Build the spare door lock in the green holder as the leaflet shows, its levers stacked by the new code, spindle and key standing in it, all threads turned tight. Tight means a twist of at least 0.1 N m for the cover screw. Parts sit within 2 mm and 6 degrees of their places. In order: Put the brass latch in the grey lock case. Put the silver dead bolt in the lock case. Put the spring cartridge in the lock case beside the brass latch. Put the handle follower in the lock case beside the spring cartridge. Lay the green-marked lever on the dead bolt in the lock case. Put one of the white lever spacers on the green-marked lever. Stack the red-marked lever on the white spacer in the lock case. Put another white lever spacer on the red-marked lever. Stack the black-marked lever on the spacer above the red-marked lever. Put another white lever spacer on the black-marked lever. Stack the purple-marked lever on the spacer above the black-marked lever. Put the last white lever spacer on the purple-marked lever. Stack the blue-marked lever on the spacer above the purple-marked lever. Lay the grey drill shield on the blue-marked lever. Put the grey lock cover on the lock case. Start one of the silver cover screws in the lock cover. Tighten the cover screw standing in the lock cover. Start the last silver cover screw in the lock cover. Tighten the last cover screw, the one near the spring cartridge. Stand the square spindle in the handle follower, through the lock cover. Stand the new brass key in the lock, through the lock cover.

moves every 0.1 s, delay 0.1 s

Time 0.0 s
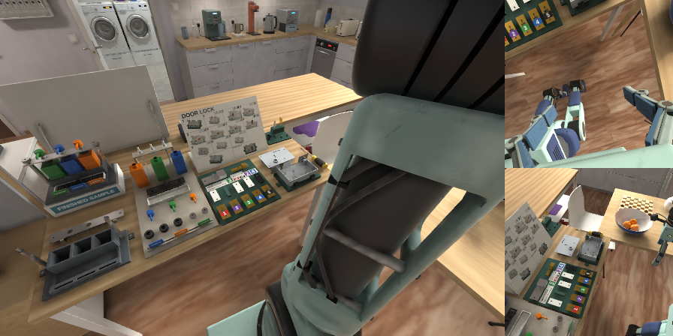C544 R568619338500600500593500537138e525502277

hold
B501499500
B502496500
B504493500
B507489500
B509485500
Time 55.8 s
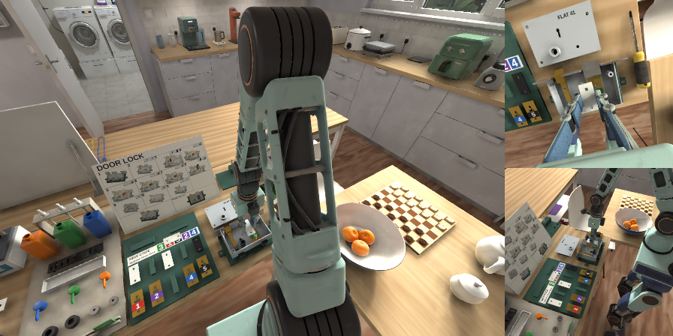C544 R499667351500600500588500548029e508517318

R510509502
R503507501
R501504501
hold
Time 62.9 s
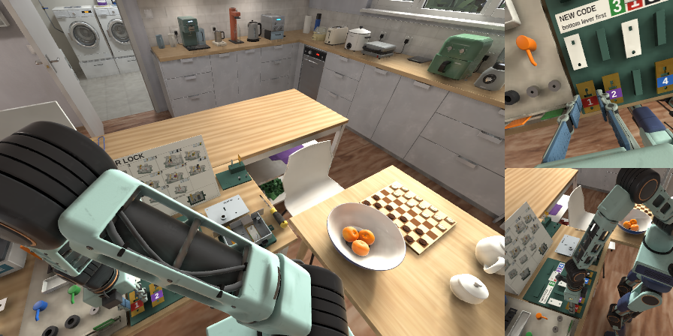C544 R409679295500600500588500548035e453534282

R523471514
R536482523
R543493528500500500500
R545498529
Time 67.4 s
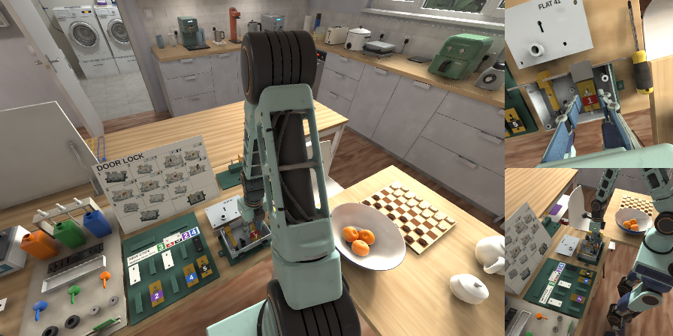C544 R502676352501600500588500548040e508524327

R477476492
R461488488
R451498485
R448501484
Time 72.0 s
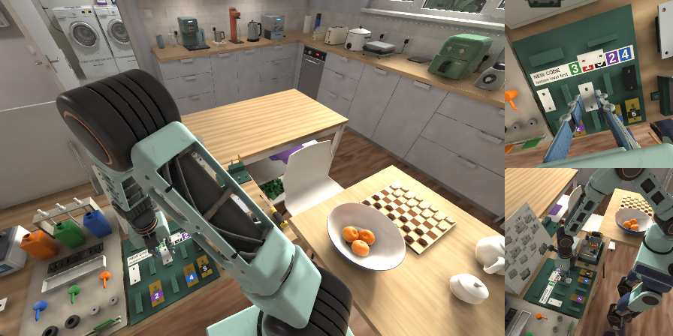C544 R425671329500600500588500548029e466529302

R548492516
R550498516
R550500515
R551500516
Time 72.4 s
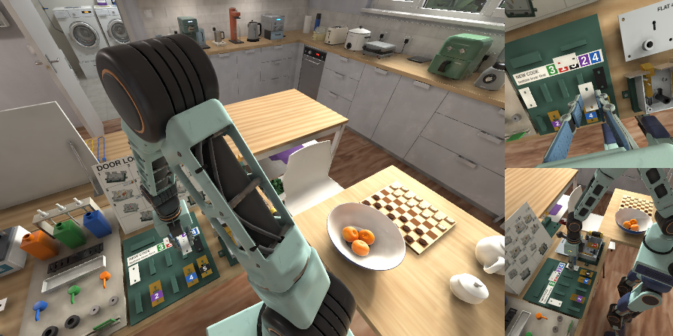C544 R444667335499600500588501548029e478522305

R552500516
R551500516
R551500516
R550500516
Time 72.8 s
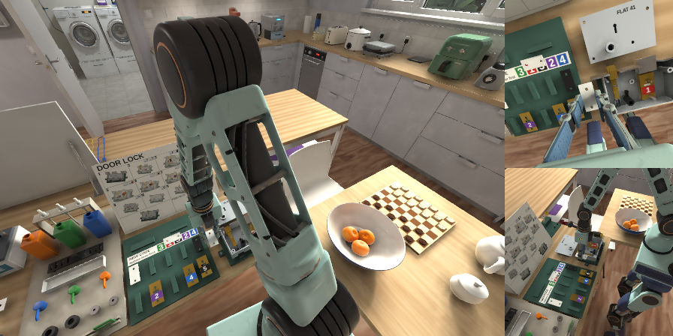C544 R467667341499600500588501547029e490518311

R551500516
R548500515
R544500514
R536501512
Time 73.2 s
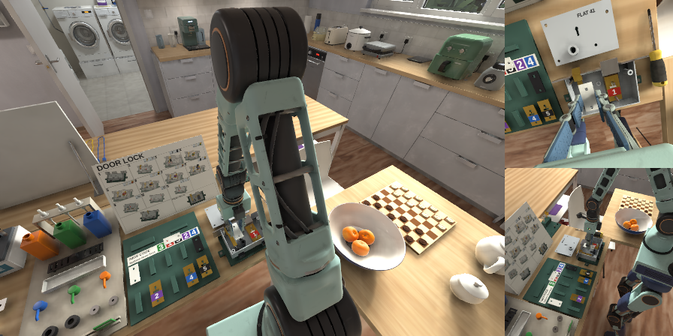C544 R489667348500600500588501548029e503517316

R527504509
R520508506
R511509503
R504508501
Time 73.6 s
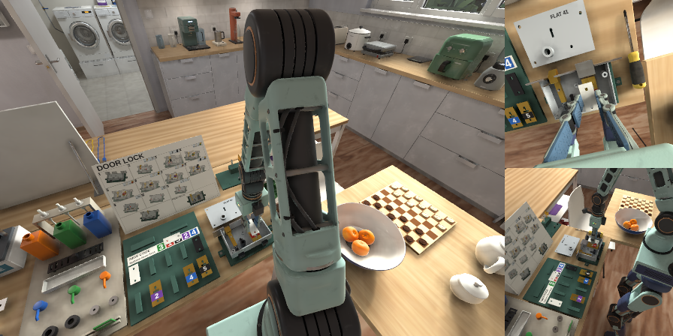C544 R502669352500600500588500548029e510518320

R500504501
hold
hold
hold
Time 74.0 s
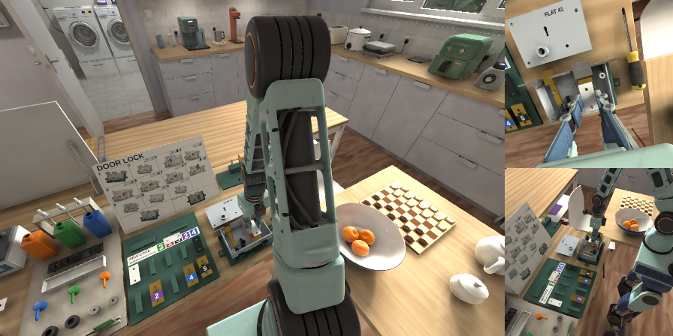C544 R503671352500600500588500548029e510519321

R500501500500499500500
R499504500
R499508500
R500511500
R500513500
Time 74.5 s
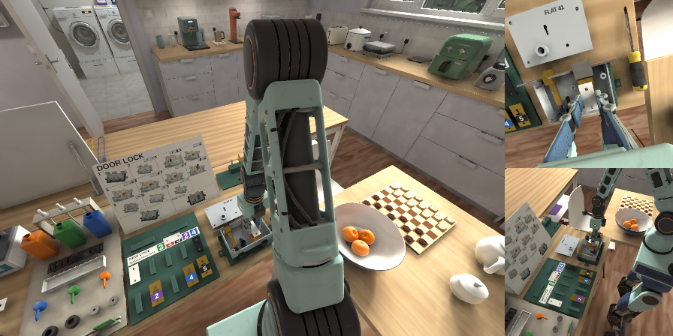C544 R502672352500600500587500548029e509521323

R500513500
R500510500
R500506500
hold
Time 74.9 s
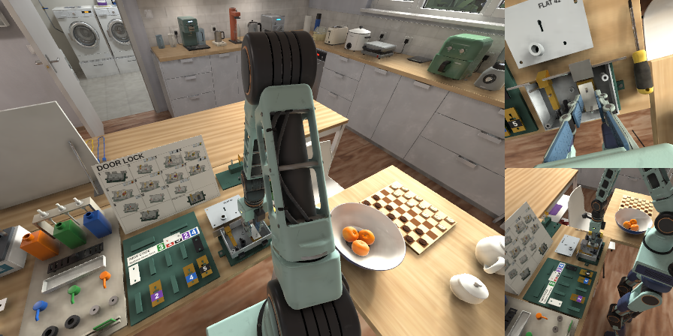C544 R503678352500600500587500548029e508524327

R500501500
hold
hold
R500500500500500500510
R500500500500500500505
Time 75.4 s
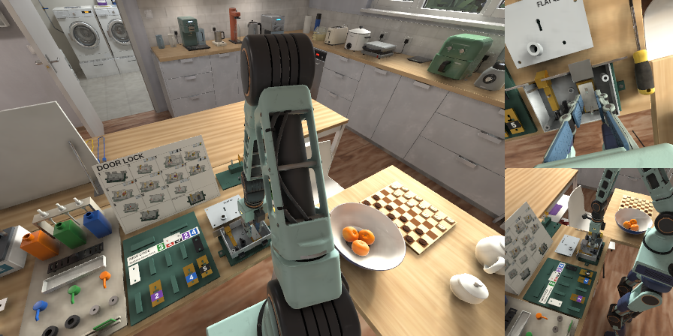C544 R503678352500600500587500548029e508525328

hold
hold
R500499500
R500492500
R499484499500500500511
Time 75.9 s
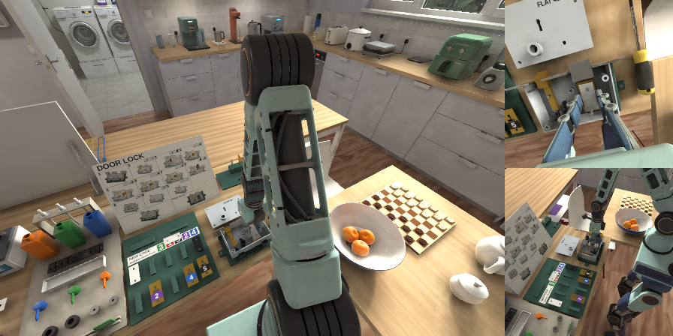C544 R503678352500600500587500548034e508525328

R493477494
R484474489
R471483481
R461495473
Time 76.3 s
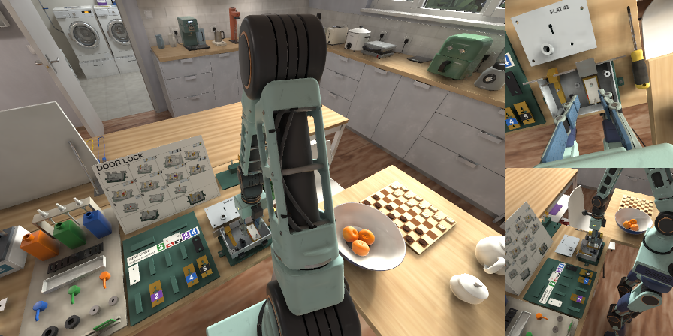C544 R499669350500600500587500548045e508518319

R456500470
R456500469
R457500470
R458501471
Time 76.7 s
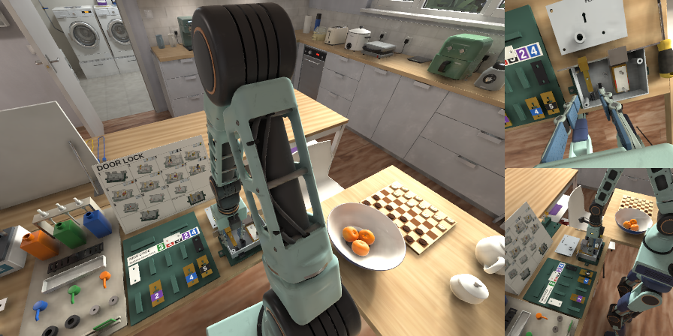C544 R481668338501600500588499548045e496516311

R461501474
R465502476
R473508481
R481515487500501501500
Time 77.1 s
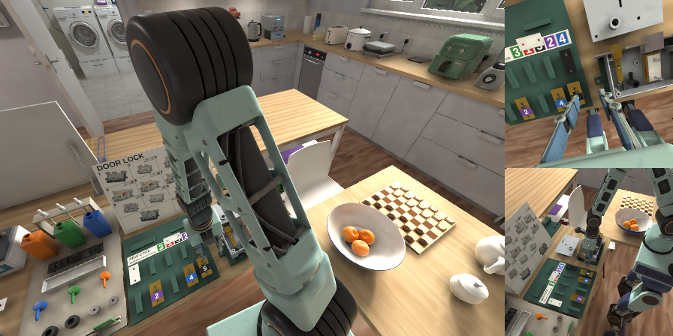C544 R464668327501600500588499548045e484517303

R490519493
R495520497
R498515500
R500509500
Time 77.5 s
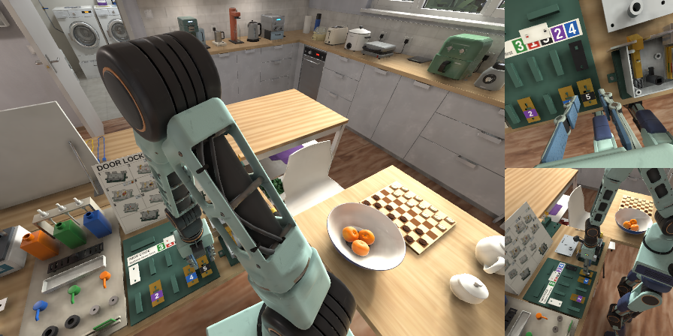C544 R459676323500600500588500547045e476522305

R501504500
R500501500
hold
hold
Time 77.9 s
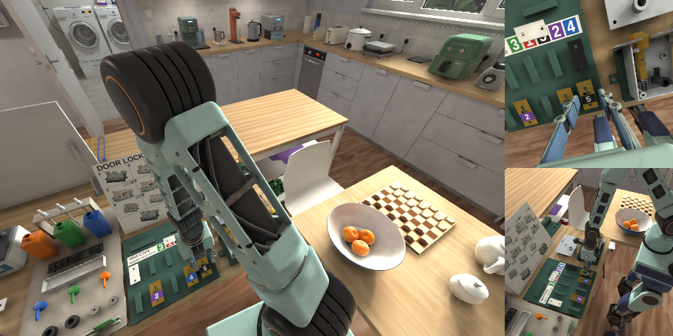C544 R458678323500600500588500548045e475524307

R500506500
R500511499
R500511499
R500508500
